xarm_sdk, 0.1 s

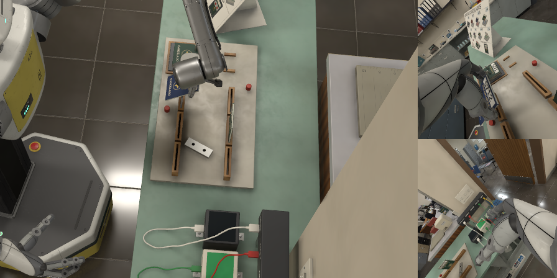R 388 -430 373, 53 76 -37, 73 -64 -26, 104, tips 9 -10 133, 25 112 135, 7 113 135, -11 113 131. L 557 212 151, 1 1 -100, 15 -99 0, 83, tips 11 -2 134, 26 -101 136, 7 -102 135, -11 -46 60. Base. Camera 719 -833 1799, -4 46 -89, 97 22 7
right.set_servo_cartesian([388.0, -430.3, 372.9, -144.5, -63.2, 16.3])
right.set_gripper_position(850)
right.move_thumb(8.8, -10.0, 133.1)
right.move_index(24.9, 112.2, 134.9)
right.move_middle(6.5, 112.7, 135.3)
right.move_ring(-11.4, 113.1, 131.3)
left.set_servo_cartesian([556.6, 212.4, 151.3, -179.7, -0.3, 8.9])
left.set_gripper_position(678)
left.move_thumb(10.7, -2.4, 133.8)
left.move_index(25.7, -100.7, 135.8)
left.move_middle(6.8, -102.1, 135.4)
left.move_ring(-11.0, -46.4, 59.9)
base.move(0.0, 0.0, 0.0)

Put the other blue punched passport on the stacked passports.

right.set_servo_cartesian([388.2, -430.2, 373.0, -144.6, -63.1, 16.4])
left.set_servo_cartesian([557.0, 253.5, 138.9, -180.1, 8.8, 8.8])
left.set_gripper_position(556)
left.move_thumb(9.7, -16.5, 133.9)
left.move_index(24.8, -95.1, 136.4)
left.move_middle(7.1, -95.4, 135.4)
left.move_ring(-11.0, -45.6, 60.5)
